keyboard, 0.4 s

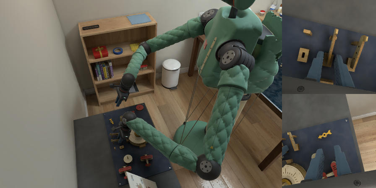R -190 968 880, -42 90 -13, -29 0 96, 22. L -175 1107 682, -37 92 -12, -29 0 96, 23. Camera 1136, -2 71 71, 100 3 0

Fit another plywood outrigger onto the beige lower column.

L> x23
